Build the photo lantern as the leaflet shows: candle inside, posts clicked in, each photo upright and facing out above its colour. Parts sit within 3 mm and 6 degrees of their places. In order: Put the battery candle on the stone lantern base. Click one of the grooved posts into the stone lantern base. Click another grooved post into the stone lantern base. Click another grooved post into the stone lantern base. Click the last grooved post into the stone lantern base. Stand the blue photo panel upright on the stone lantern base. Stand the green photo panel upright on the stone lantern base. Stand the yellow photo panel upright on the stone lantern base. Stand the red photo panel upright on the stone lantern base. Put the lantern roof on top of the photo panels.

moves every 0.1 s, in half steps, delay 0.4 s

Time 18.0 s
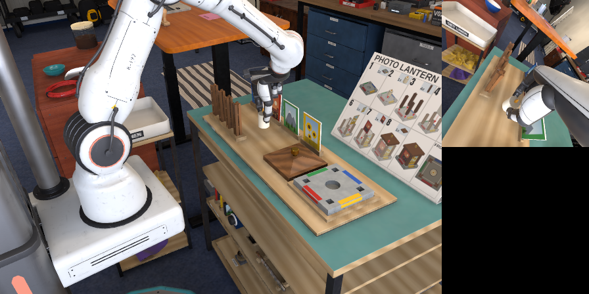C533 R527645522500600502475498597016t522540676i521592678m509563589r486560580l469560572e467523444

R559496378
R559504378
R558510381
R557514383t501518495m500501500r499501499
R556514385
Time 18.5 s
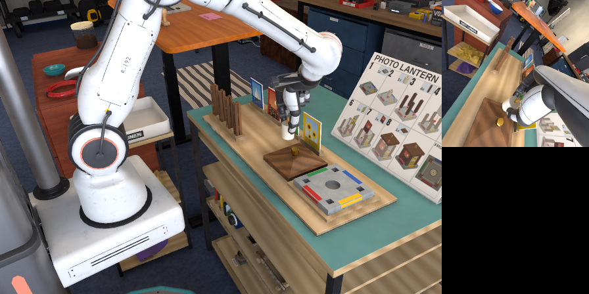C533 R543639490500600502475498597016t522540676i521592678m509563589r486560580l469560572e472523432

R551516391
R535524421
R519532454
R509528480
R501516494
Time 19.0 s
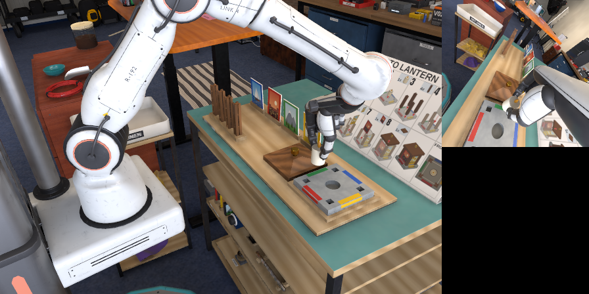C533 R558643458499600502475498597017t521540676i521592678m509564589r485561579l469560572e483530422

R498506499
hold
hold
R497498501498500499500
hold
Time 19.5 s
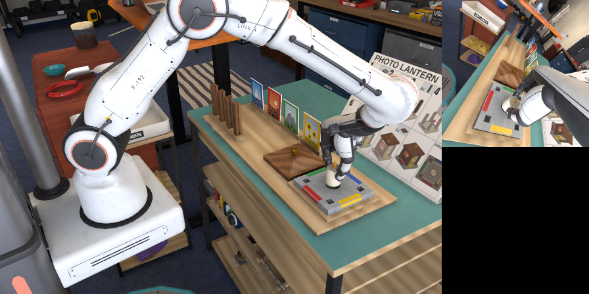C533 R563649449499600501475498597017t521540676i521592678m509564589r485561579l469560572e487534419

hold
hold
hold
hold
R497498501
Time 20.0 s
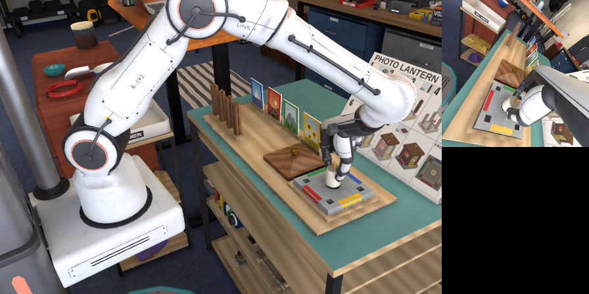C533 R563649449499600500475500597017t521540676i521592678m509564589r485561579l469560572e487534420

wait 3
R499502502
R500506504
R500508504
R499508502
R498510499500500500500
R498514499
R498514499
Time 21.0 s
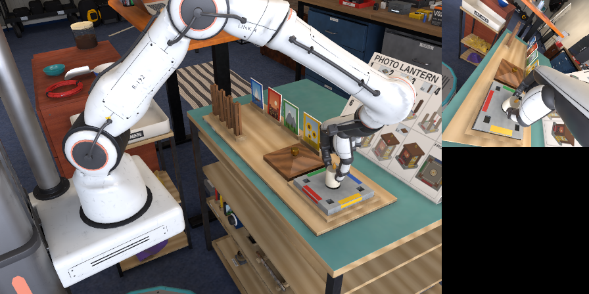C533 R563651450499600500475500597017t521540676i521592678m509564589r485561579l469560572e488534420

R498510499
R498504499
hold
hold
Rt500509498i502490497
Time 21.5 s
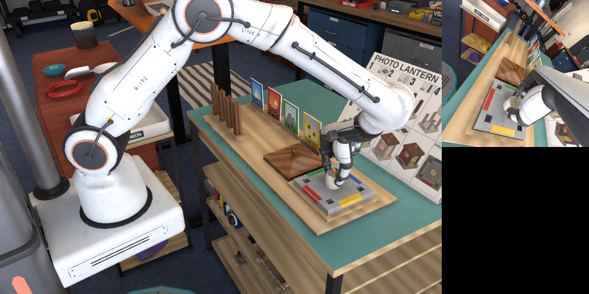C533 R563655450499600500475500597017t521540676i521592678m509564589r485561579l469560572e489536420

Rt500501500i500500501
Rt500499500i500501500
R497494501t500499500i500502500
R497472501t500498500i500502499
R497444501t500498500i500502500
R493422506500504500500t500497500i500503500
R483418518500510500500t500498500i500503500m500498506r500498505l501497503
